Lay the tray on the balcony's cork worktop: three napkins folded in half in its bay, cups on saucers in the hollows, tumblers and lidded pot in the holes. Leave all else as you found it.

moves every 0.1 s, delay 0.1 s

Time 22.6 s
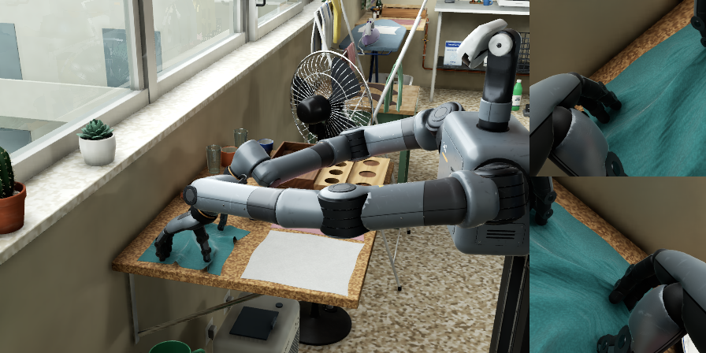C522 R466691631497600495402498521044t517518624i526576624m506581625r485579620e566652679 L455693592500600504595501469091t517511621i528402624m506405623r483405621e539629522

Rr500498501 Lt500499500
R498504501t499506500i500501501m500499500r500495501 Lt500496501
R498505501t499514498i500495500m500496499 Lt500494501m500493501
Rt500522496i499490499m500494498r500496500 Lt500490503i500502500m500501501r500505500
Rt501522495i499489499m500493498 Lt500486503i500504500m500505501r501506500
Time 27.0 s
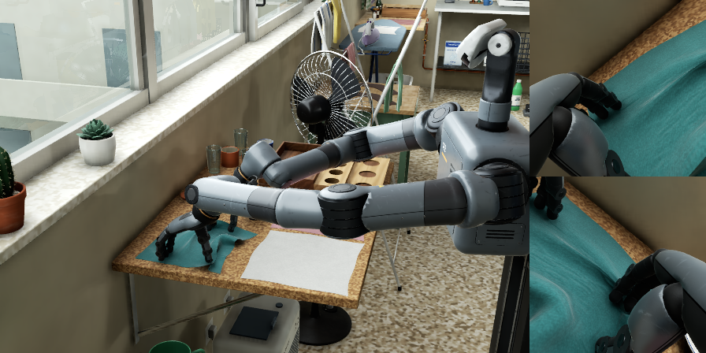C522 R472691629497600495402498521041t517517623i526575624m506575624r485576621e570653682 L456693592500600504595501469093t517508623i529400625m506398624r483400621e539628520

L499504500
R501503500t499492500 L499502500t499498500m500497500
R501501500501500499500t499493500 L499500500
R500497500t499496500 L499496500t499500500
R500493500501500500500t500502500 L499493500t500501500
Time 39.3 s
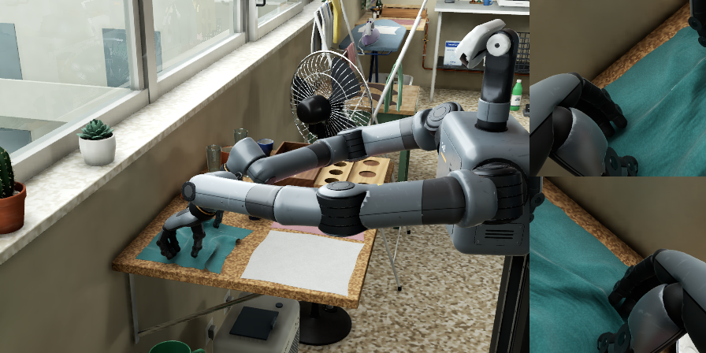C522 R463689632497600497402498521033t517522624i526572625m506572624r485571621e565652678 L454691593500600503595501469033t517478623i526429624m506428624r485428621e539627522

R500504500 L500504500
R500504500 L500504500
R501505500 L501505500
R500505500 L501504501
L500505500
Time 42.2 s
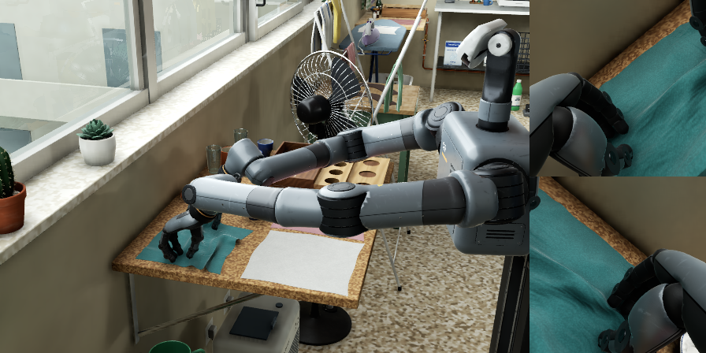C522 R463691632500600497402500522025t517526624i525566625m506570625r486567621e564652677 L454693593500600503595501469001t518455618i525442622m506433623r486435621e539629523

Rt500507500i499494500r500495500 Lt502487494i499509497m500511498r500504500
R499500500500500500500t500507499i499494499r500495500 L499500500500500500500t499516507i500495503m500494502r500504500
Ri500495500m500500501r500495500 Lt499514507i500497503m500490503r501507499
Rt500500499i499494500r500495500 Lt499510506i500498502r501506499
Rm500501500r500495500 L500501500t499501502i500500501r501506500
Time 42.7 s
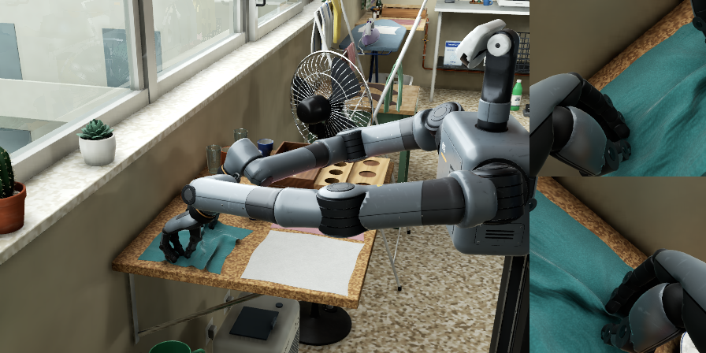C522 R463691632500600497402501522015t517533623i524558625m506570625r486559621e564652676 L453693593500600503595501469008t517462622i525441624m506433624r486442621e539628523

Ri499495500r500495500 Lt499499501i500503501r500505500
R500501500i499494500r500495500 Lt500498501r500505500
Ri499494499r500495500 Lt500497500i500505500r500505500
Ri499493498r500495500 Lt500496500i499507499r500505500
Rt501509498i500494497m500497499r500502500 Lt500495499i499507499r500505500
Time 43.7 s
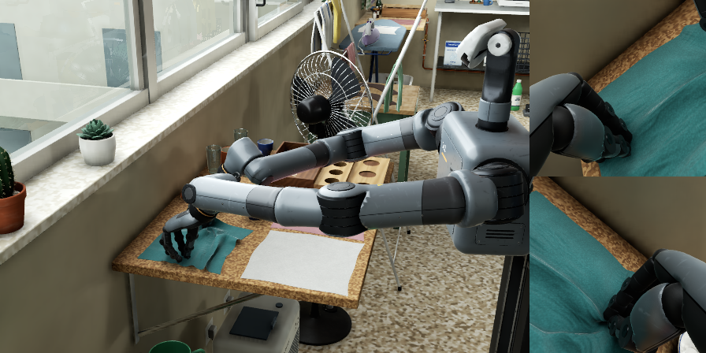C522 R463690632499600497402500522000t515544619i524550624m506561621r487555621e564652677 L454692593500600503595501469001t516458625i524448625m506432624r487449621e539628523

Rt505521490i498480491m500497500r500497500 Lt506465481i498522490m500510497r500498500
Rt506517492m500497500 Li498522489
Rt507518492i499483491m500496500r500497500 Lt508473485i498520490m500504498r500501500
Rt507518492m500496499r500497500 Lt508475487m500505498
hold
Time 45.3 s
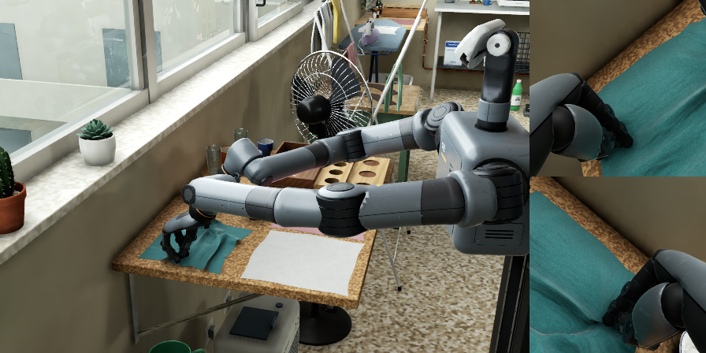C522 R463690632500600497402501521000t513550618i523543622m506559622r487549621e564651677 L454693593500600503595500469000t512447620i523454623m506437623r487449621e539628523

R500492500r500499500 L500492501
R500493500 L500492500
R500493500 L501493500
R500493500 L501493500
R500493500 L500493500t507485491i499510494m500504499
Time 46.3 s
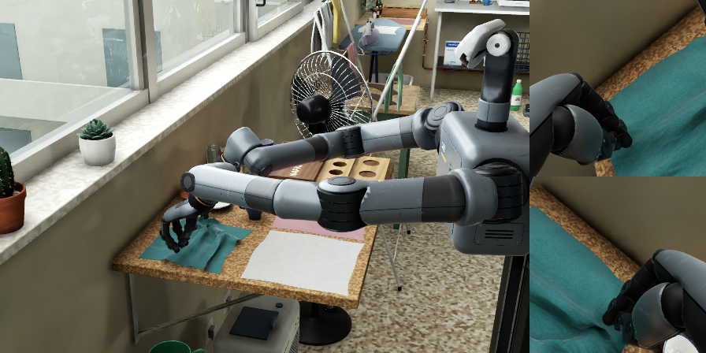C522 R463683632500600497402500521000t512549618i523546623m506560623r487551621e563649677 L453685593500600503595501469000t512448620i523454621m506435624r487449621e539624522

R500496500t502492503m500498501 L500496500t502506502
R500497500t502493503m500497501 L500497500
Ri500505501m500495500 Li500496502
Rt501497501m500495500 Lt501506502
Rm500495500 Lm500501500
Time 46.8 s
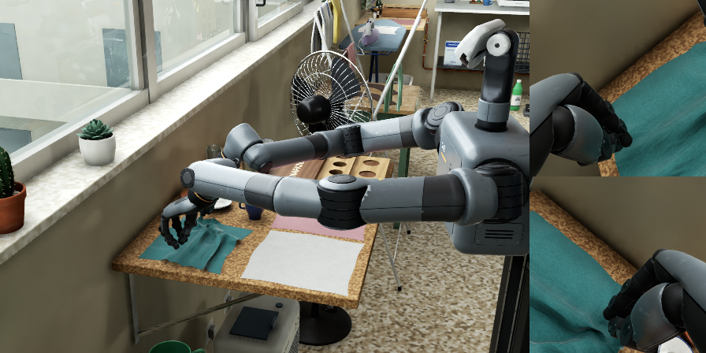C522 R463681632500600497402500521000t514541622i524552625m506558625r487551621e563648677 L453683593500600503595501469000t512449621i523453622m506434624r487449621e539624522

Rt501495501i500500501m500495500
Rm500501500 Lt500506501i500495502r500499500
R501500499t501489502i501508502m500510501r499510501 L501501500t497516503i501485504m500494501r499490502
R502501499t501477501i502523502m500523501r498526502 Lt499534504i503469505m500484501r498474502
R503502499t501469500i503532500m500532500r497535500 L502501500t498539503i504461503m500481501r497464500
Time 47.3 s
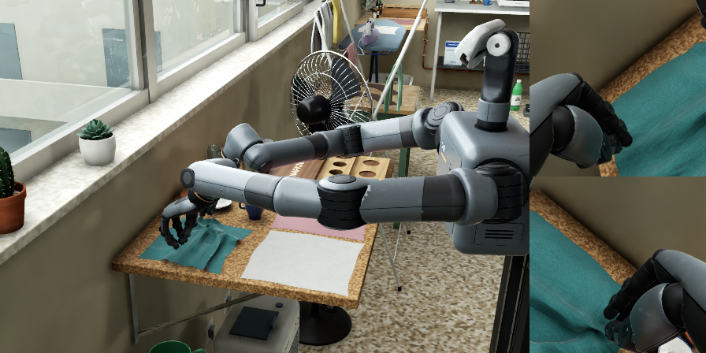C522 R463681632500600497402501521009t515533623i524557626m506559625r487556622e563648677 L454683593500600503595500469002t510457622i524445625m506432625r487443622e539624522

R503502498t501474499i503531498m500524499r498526499 L502501500t503535500i503468499m500484500
R503501498i502518498m500516499 L502502500t504521498i502482497m500488499
R504501498500500501500t501494500i501508498m500507499r499507499 L502502500t504511499i501493498r499494499
R503502498 L502502500t503504499i500499499
R503502498 L502502500t502501500
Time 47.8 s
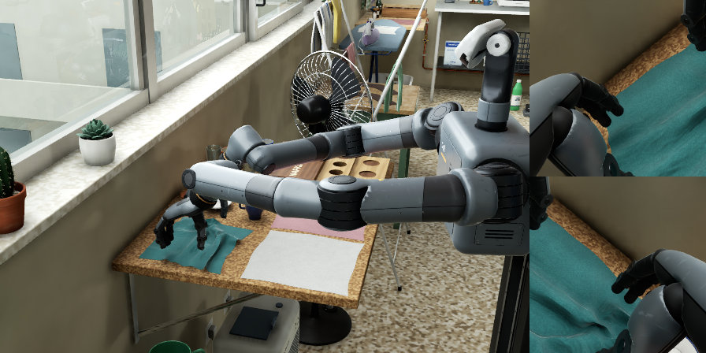C522 R465682631499600497402500522070t516503623i527590625m506590625r484588622e564649678 L454684593500600503595501469072t514497623i528408625m506410625r484410621e539624521

R503503498501499500500 L501502500
R503503499 L501502500
R502503499 L502502501
R502502499 L502502501t501499500
R502502499500500501500 L501503500
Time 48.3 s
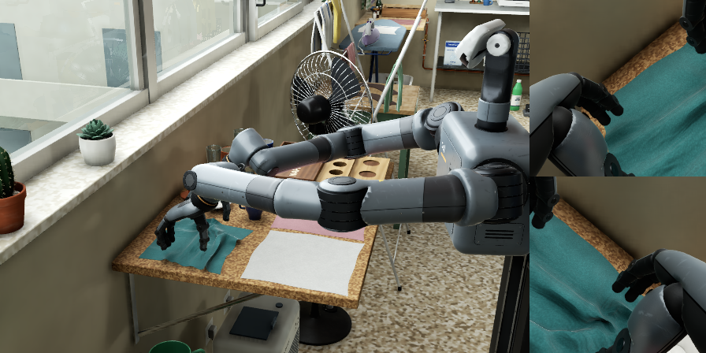C522 R466683631499600498402499521071t517503624i528590624m506590624r484590621e565650678 L455685593500600503595501469072t515498623i528409625m506409624r484410621e539624521

R501503500 L501503500t501499501i500501500
R500503500 L501502500
R501503500 L500502500
R501503500 L500503500
R501503500 L501503500
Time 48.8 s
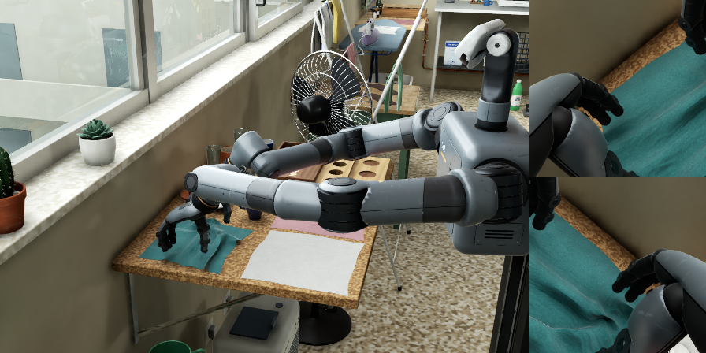C522 R466685630498600498402498521071t517503624i528590624m506590624r484590621e565651679 L455687593500600503595501469071t516497624i528410625m506409624r484410621e539625521

R500503499 L501503500
R500504499 L500503500
R500504500 L500503500
R501504501 L501503500
R501503500 L501503501
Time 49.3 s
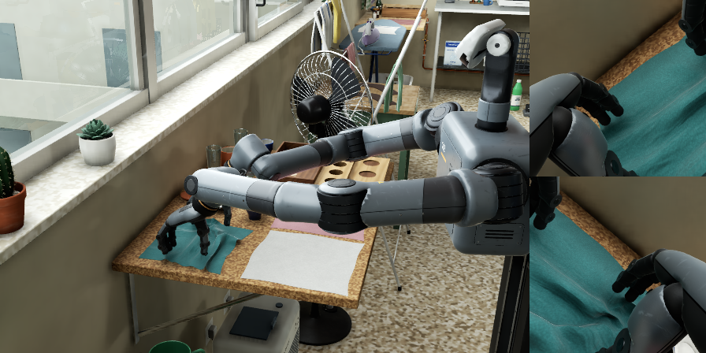C522 R466687630498600498402499521071t517503624i528590624m506590624r484590621e566652678 L456689593500600503595500469071t516497624i528410625m506409624r484410621e539626521

R500503500 L500503500
R500503500 L500503500
R500503500 L500503500
R500502500
R500501500 L500501500
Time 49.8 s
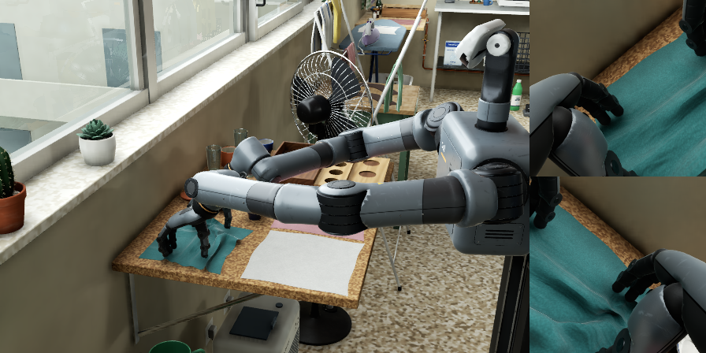C522 R466689630498600498402499521071t517503624i528590624m506590624r484590621e566653678 L456690593500600503595500469071t516497624i528410625m506409624r484410621e539626521

hold
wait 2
R500501500 L501501500
R500502500 L501502500
R501503500 L500503500
R501503500 L500504500
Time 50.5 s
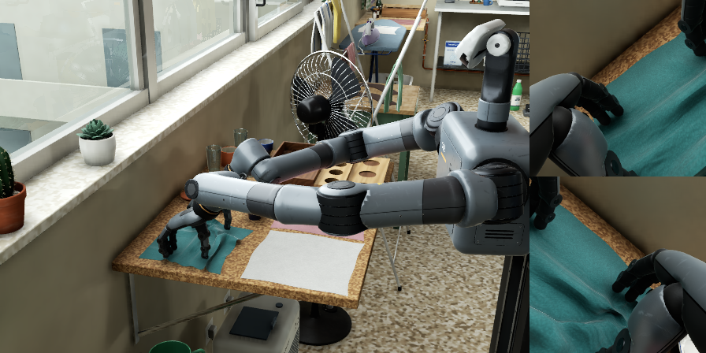C522 R466690630498600498402498521071t517503624i528590624m506590624r484590621e566653678 L456691593500600503595501469071t516497624i528410625m506409624r484410621e539627521

R500504500 L500504500
R500504500 L500503500
R500504500 L500503500t501501500r500502500
R500504500 L500504500t501496500i500503500m500501500r501506500
Lt501492500i500505500m500503500
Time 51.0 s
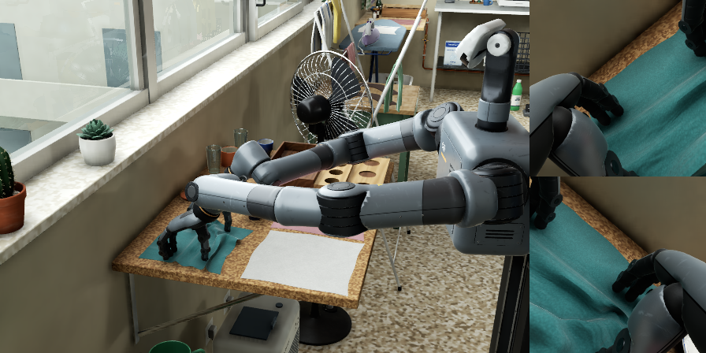C522 R466691630498600498402498521071t517503624i528590624m506591624r484590621e566654678 L456692593500600503595501469071t516497624i528410625m506410624r484410621e539628522

R500505500 Lt501490500i500506500m500504500
Lt501491500r500502500
Lt501494500m500504500r500503500
Lm500504500r500504500
Lt501497500
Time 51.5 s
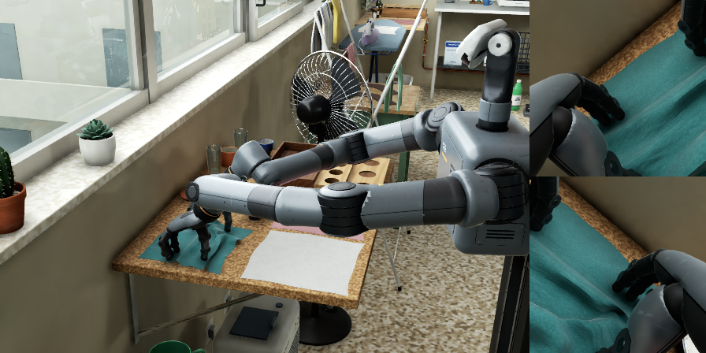C522 R466691630498600498402498521071t517504624i528590624m506591624r484590621e566654678 L456692593500600503595501469064t516494624i527416625m506411624r484418621e539628522

hold
Rt500505500i499494500m500495500r500496500 L499505500t501490500i500504500m500506500
Lt502477498i499510499m500509499
Ri499494500r500496500 Lt503465495i499517498m500513499r500501500
R499505500t500506500i499494500m500495500r500496500 Lt503463492i499517497m500513498r500504500
Ri499495500m500495500r500495500 Lt503469491i499516496m500513498r501509500
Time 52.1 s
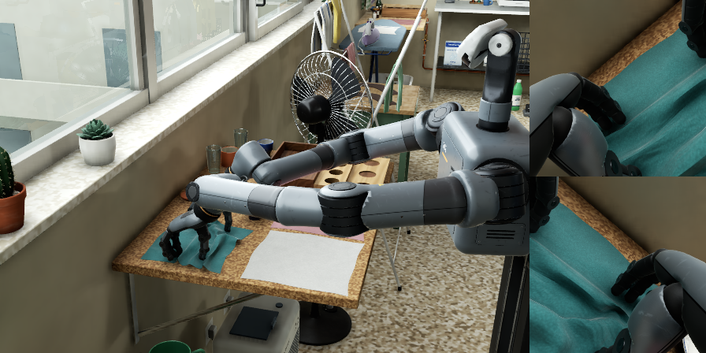C522 R467691630498600498402498521065t516505623i527584624m506588624r484586621e566654678 L456693593501600503595500469032t518474622i526429624m506421623r484420621e539628522

Rt501501500i499495500 Lt501482494i499514497m500515499r501512500
R500506500i500495500m500495500r500495500 Li499511498m500514499r501512500
R500505500i500495500r500495500 L501504499t500494498i499509498m500511499r501509500
Ri500495500r500495500 Lt501491497i499512497m500509499r501508500
Ri500495500m500495500r500495500 Lt501490496i499513496m500508498r501507500
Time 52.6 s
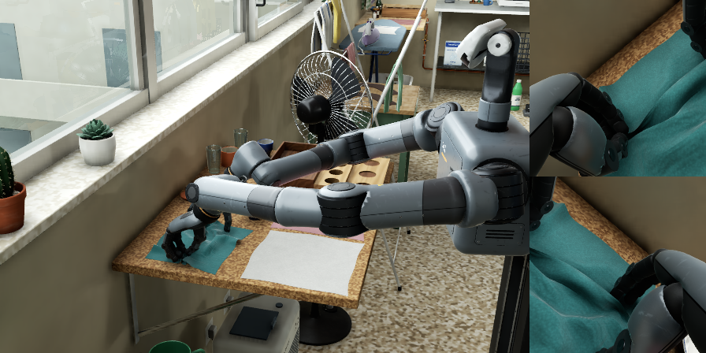C522 R466691630498600498402498521061t516504623i526576625m506586624r485579621e566654678 L456693594500600503595501469000t519454617i525439622m506437622r486435621e539628522

Ri500495500r500495500 L500505500t501489496i499514496
Ri500496500r500494500 Lt501488495i499515495m500508498r500504499
Ri500495500m500495500r501494500 Lt501487495m500508498
R500506500i500496500r501494500 Lt501486494i499517494r500503500
Ri500495500m500495500r501494500 Lm500509497r500503500
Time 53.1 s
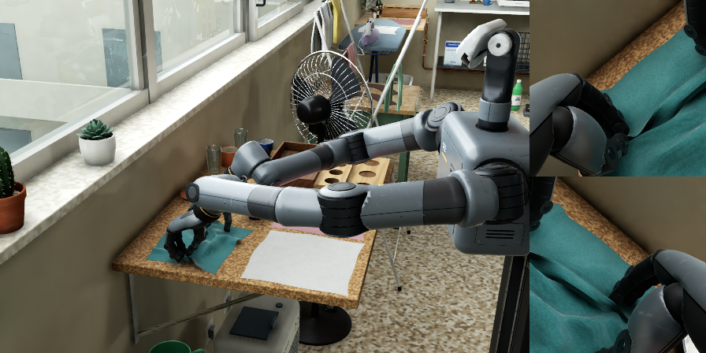C522 R466691630497600498402498521056t516504623i526569625m506583624r485571621e566654678 L456693594500600504595501469000t520453618i525440623m506441623r486442621e539628522

Ri500495500m500495500r501494500 Lt501485493i499517494r500503500
Ri500495500r501494500 Li499518493
Ri499495500m500495500r501494500 L500506499t501485493m500508497r500502500
Ri499494499m500495500r501494500 Lt502486493i499518493m500508497r500502500
Ri500498499m500495500r501494499
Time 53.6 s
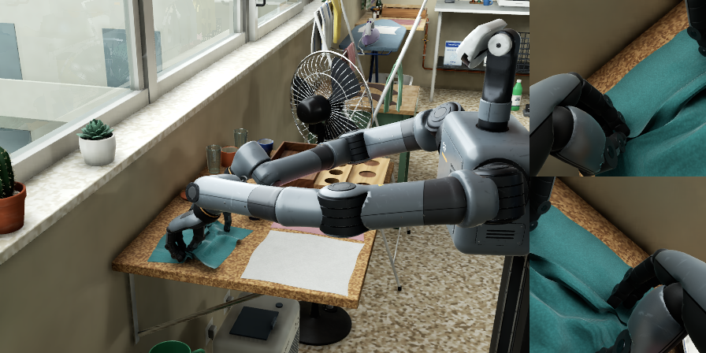C522 R466691630497600498402497521051t517504623i525566625m506578624r486562621e566654678 L456693594500600504595501469000t518451617i525442624m506443623r487445621e539628522

Rm500495500r501494499 Lt503486493m500508497
Rm500495500r501494500 Lt503485493m500508497r500501500
Rm500498500 L499505499i499517493
Rt501517500i500494499m500497500r499509500 Lm500509496r500501500
Rt502530497i499488496m500493498 Lt503484492i498518492r500501500
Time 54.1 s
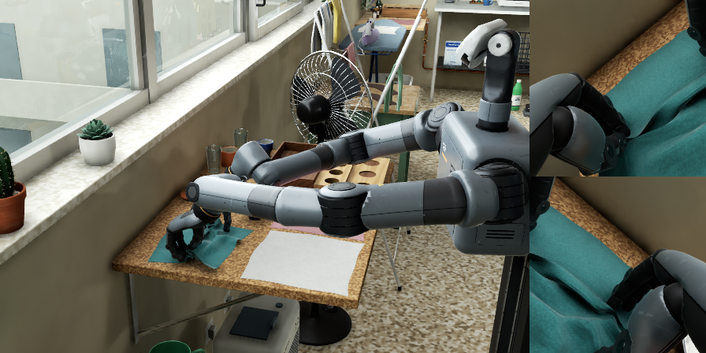C522 R466691630497600498402498521049t517505623i525564624m506576625r487554621e566654678 L456692594500600504595501469000t518451618i524443624m506443624r487447621e539628522

R500505500t503541492i499482493m500489497 Li498519492r500502500
Rt503538491i499484494m500488497r500501500 Lm500509496
Rt502526492i499487496m500489498r501494500
R499504501i499488497m500491499r501492500 Lt503483492m500509496
Rt502517494i499486496m500492499r501493500 Lt503483491
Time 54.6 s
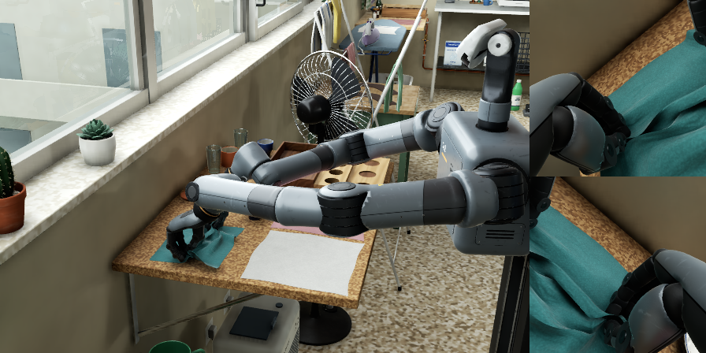C522 R466691630498600498402498521005t517535620i524551621m506562622r486560621e566654678 L456692594500600504595501469000t518451618i524443624m506444624r487449621e539628521

R500505501t503519493i499484495m500492499r501494500 Lm500510496
Rt503521492i499483494m500492499r501494500 Lt503483491i498520492r500501500
Rt504523490i498482493m500492498r501494500
R500507500t504525490i498481492m500492498r500495500 L499506499t503482491i498520491m500510495
Rt504526490i498480491m500492498 Li498520491m500510495r500501500
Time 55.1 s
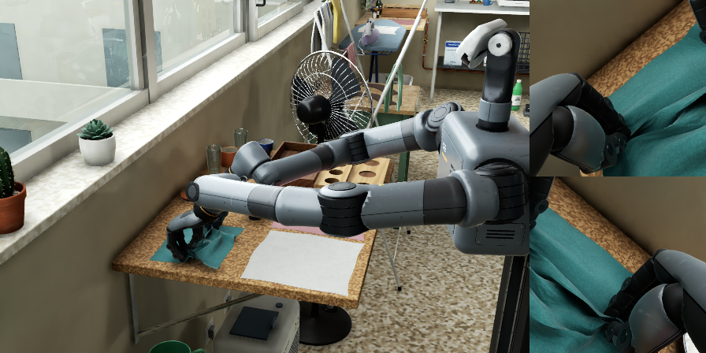C522 R466691630497600497402498521001t516535621i524549624m506555622r487550621e566654678 L456692594500600504595501469000t517451619i524444625m506445625r487450621e539628521

Rt505526489 L499506499m500510495
R501506501t505527489m500491497 Lr500501500
Rt505528488m500490496 L499505499t504482490r500501500
hold
L500506499
Rt505529488
hold
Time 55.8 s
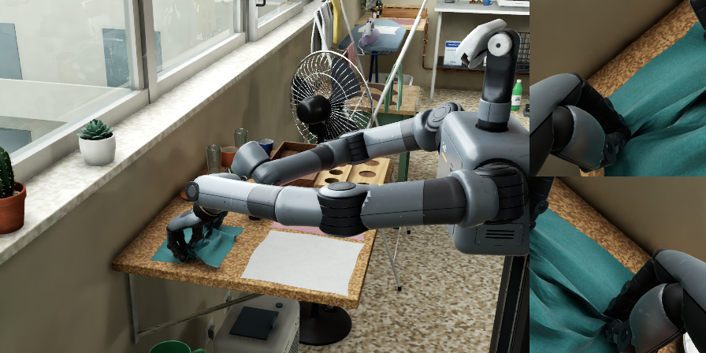C522 R466691630497600497402498521000t515535622i524549624m506554624r487549621e566654678 L456692594500600504595501469000t517450619i524444625m506446624r487451621e539627521

L499505499
R500506501m500489495
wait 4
R501504501 L499504499
R501502501 L499502499
R500500501 L499499499
R500496501 L500496499i498520491
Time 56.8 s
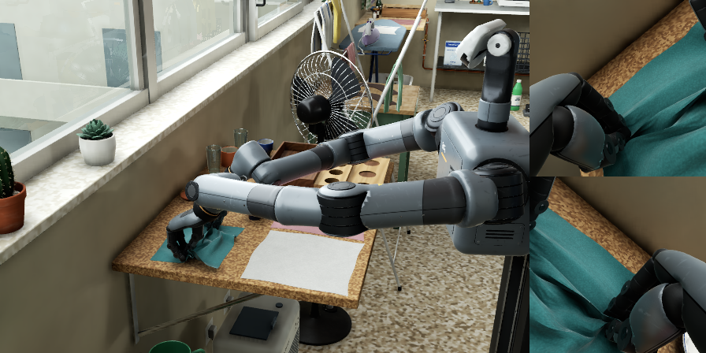C522 R466691630498600497402498521000t515535622i524549625m506555624r487548621e566654678 L456692594500600503595501469000t517450619i524445625m506446624r487451621e539627521

R501493501r500499500 L500493499
R501492500 L500492500
R500492500 L501492501m500509495
R499492500 L500492500
R499491500 L500492500
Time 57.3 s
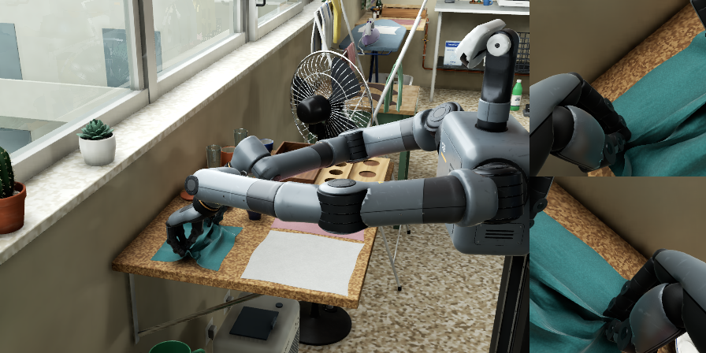C522 R466687630498600498402498521000t515535622i524549624m506554625r487547621e566652678 L456688594500600503595501469000t516450619i524446625m506446624r487451621e539625521

R500491500 L500492500
R501492500 L500492500
R500493500 L500492500
R500493500 L500493500
R500494500 L500494500
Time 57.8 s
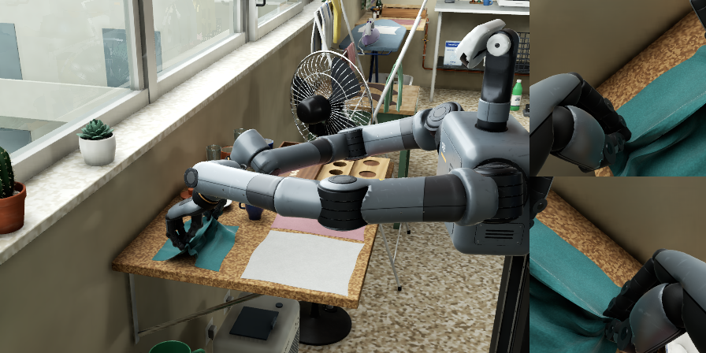C522 R466683630498600498402498521000t515535622i524549624m506554625r487547621e565651678 L456684594500600503595501469000t516450619i524446625m506446624r487451621e539623520

R500495500 L500496500
L500497500
R500498499
hold
hold
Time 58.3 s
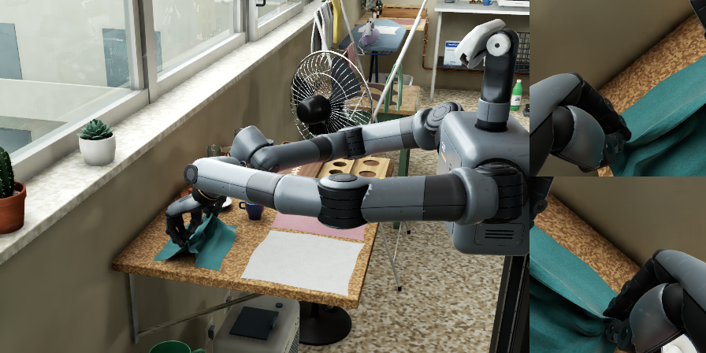C522 R466681630498600498402498521000t515535622i524549624m506554625r487547621e565650678 L456682594500600503595501469000t516450619i524446625m506446624r487451621e539623520

hold
R501497500 L501496499
R502493500 L502492499
R502487500 L502487499
R502484499 L503485500
R503483499 L503483500
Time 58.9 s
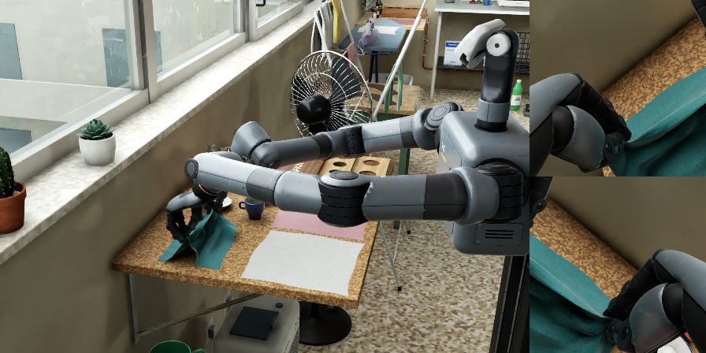C522 R467677630498600498402498521000t515535622i524549624m506554625r487547621e564649679 L456678593500600503595501469000t516450619i524446625m506446624r487451621e539621519

R503484500 L503483499
R502483500 L503483499
R502483499 L503483500
R502483499 L503484499
R503484500e498491502 L503484499
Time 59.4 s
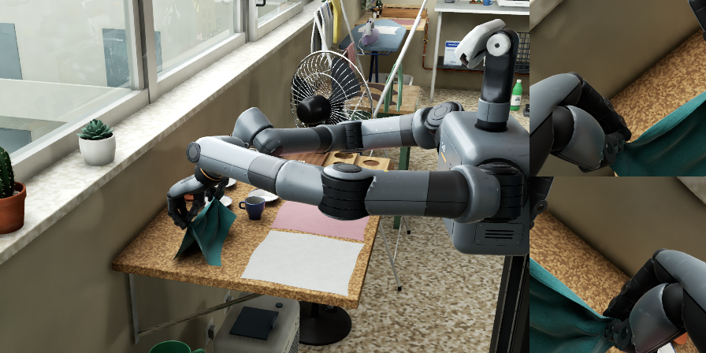C522 R468667630498600498402498521000t515535622i524549624m506555625r487547621e563646679 L458668593500600503595501469000t516450619i524446625m506446624r487451621e540616517

R503483500e498490502 L503483499
R502483499 L503483499
R502483499 L503483499
R502483499 L503483500
R503483499 L503483500
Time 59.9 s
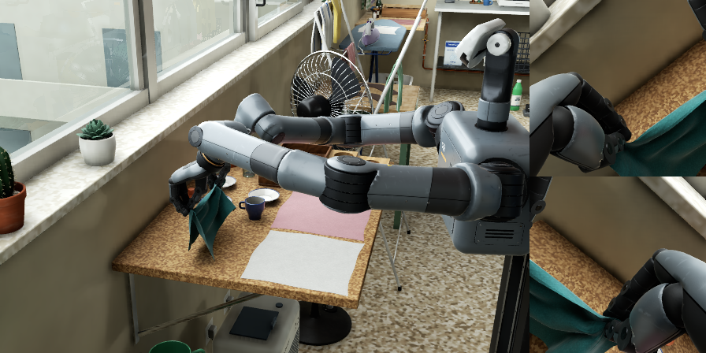C522 R469658629498600498402498521000t515535622i524549624m506555625r487547621e562641679 L459659593500600503595501469000t516450619i524446625m506446624r487451621e540612516

R503483499 L503484499
R502485500 L502485499
R501487500 L502487499
R501490500 L501490499
R501493500 L501493500
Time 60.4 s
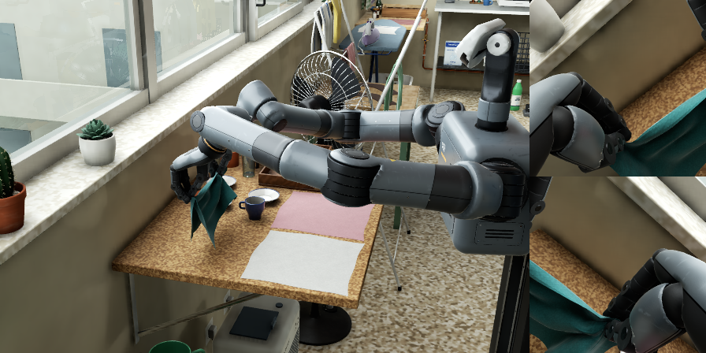C522 R470651629498600498402498521000t515535622i524549624m506555625r487547621e561639679 L460652592500600503595501469000t516450619i524446625m506446624r487451621e541608515

hold
hold
hold
hold
hold
R496500501 L496500501500500501500
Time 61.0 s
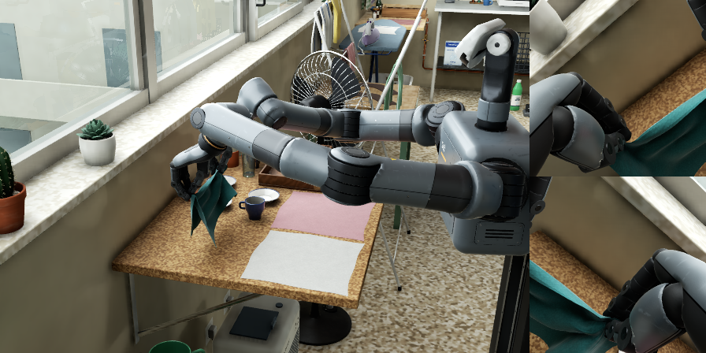C522 R470650629498600498402498521000t515535622i524549624m506555625r487547621e561638679 L461651592500600503595501469000t516450619i524446625m506446624r487451621e541608515

R492501502500500501500 L492501502
R487503504501500502500 L487504503500500502500
R484505505501500502500 L483506504501500503500
R484506505500500502500 L483507504501500503500
R486508505501500503500 L485508503501500503500
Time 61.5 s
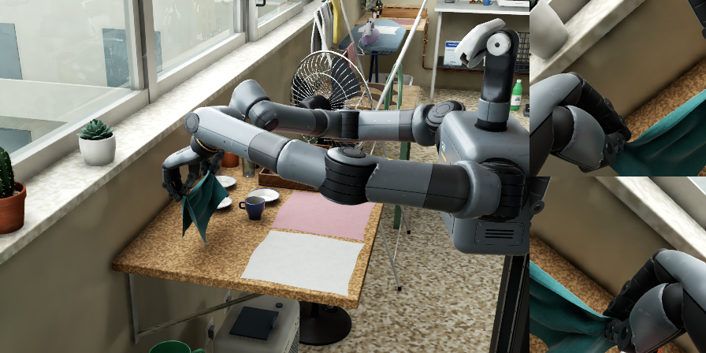C522 R463652631495600498402496521000t515535622i524549625m506555625r487547621e559638676 L453653594497600504595504469000t516450619i524446625m506446624r487451621e540610521

R488509505501500503500 L488509503501500503500
R490510504500500503500 L489509502501500503500
R492510503500500503500 L492510502500500503500
R494512502501500502500 L493512501501500503500
R495514501501500502500 L495515502501500503500m500507497
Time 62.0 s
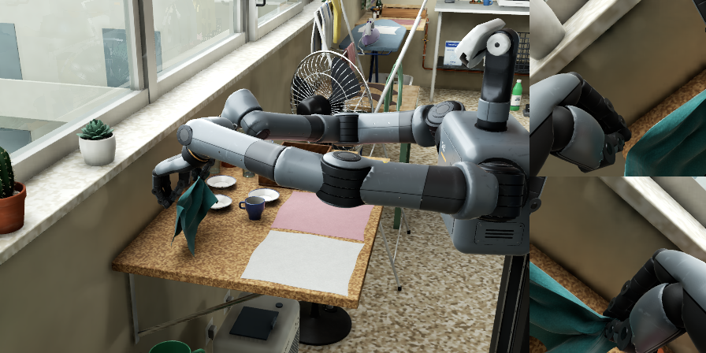C522 R458658633491600500403491521000t515535622i524549625m506555625r487547621e559640675 L448659595492600505595509469000t516449619i524446625m506448623r487451621e539614524

R496516500500500503500e503505503 L496517501501500502500
R497514500500500503500 L498514501501500502500
R499507501 Lr500497500
Lt504482490
hold
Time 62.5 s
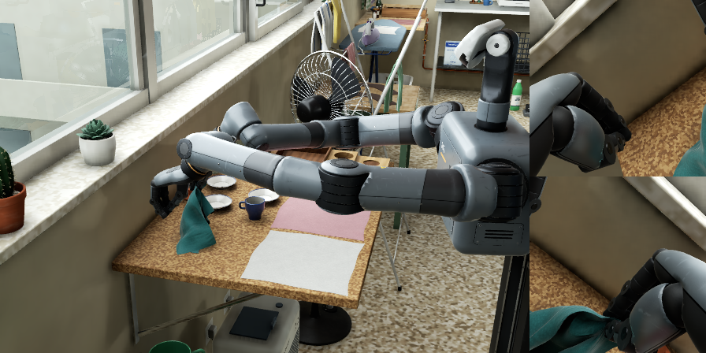C522 R456663633488599500403488521000t515535622i524549625m506555625r487547621e560642676 L446664596489599506594512469000t516450619i524446625m506448623r487449621e539617524

Lt504486493i499516493m500506497
R500500500 L500500500t502494497i499511496m500503499
Lt501502500i499506498m500501500
Lt500509502i500502500m500499501
Lt499510502i500501500m500498501
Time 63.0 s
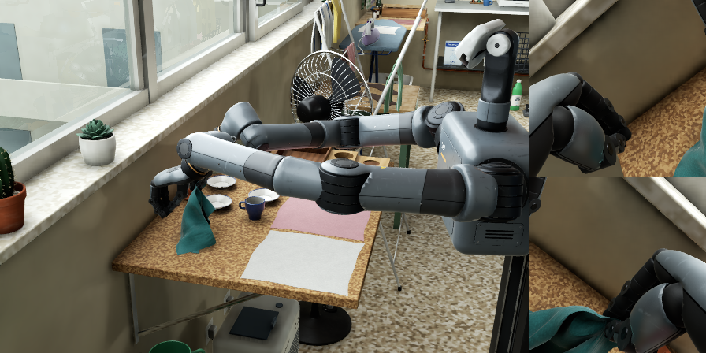C522 R456663633488599500403488521000t515535622i524549625m506555625r487547621e560642676 L446664596489599506594512469000t517452619i524445625m506449624r487448621e539617524

hold
hold
Lt500502501
Lt501492498i500506498m500503499
Lt500505502i500502500m500502500
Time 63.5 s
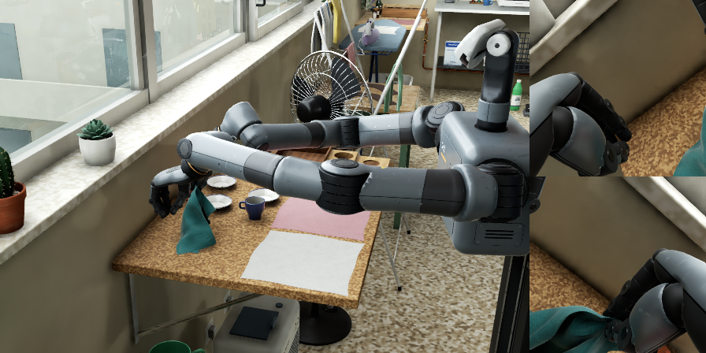C522 R456663633488599500403488521000t515535622i524549625m506555625r487547621e560642676 L446664596489599506594512469000t516460621i524446625m506447625r487448621e539617524

Lt500504502
R500500500 Lt500504502
R500503501 Lt501500501
R501507503 Lt501498501
R501511505
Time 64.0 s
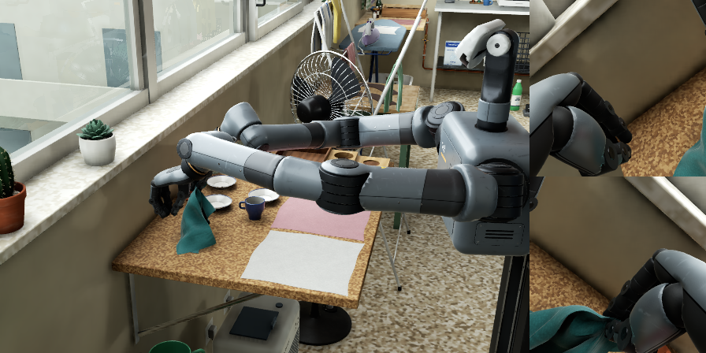C522 R456664634488599500403488521000t515535622i524549625m506555625r487547621e561643677 L446664596489599506594512469000t516462623i524448625m506449625r487448621e539617524

R501513505 Lt500497501i500501500
R501514504 Lt501496498i500504498m500502499
R502513502 Lt502483493i499511495m500505497
R504512500500500499500 Lt504472486i499517491m500509495
R507511499 Lt503479491i499513494m500506497
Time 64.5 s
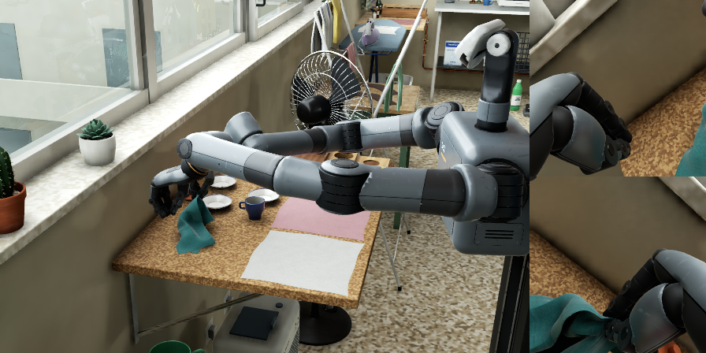C522 R457672635488599500403488521000t515535622i524549625m506555625r487547621e563646678 L446664596489599506594512469000t516457622i524450624m506450624r487448621e539617524

R509510498500500499500 Lt502489495i499507497m500503499
R512510498 Lt501498499i500503499m500501500
R513509497500500499500 Lt501501500i500501500m500499500
R514509496499500498500 Li500501500
R513510496 Li500501500
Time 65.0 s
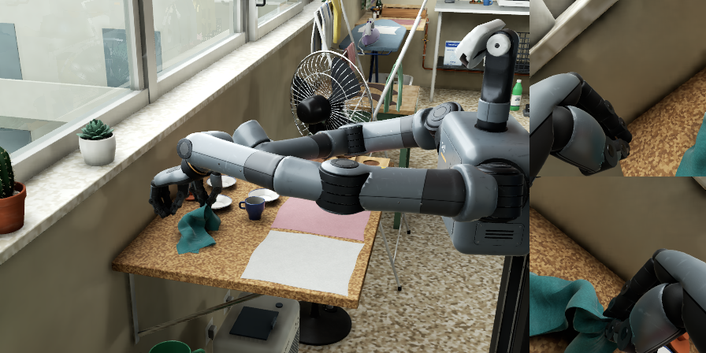C522 R464677634490599499403490521000t515535622i524549625m506555625r487547621e566650680 L446664596489599506594512469000t516459622i524448625m506449624r487448621e539617524

R512510497500500499500 Lt500499499
R511510497500500498500 Lm500501500
R511509497
R511509496500500498500
R511509497
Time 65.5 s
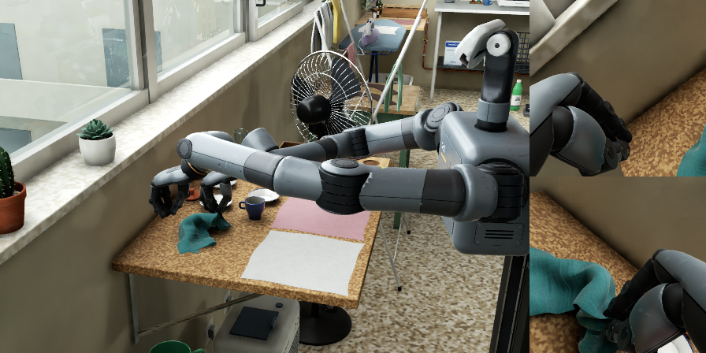C522 R470682632493600499402493521000t515535622i524549625m506555625r487547621e569652682 L446664596489599506594512469000t516460622i524449625m506450624r487448621e539617524

R510508497499500499500e505502504
R509508497e504500504 Lt501498500
R507506497500500499500e502501502
R504504498 Li500502499
R502501499
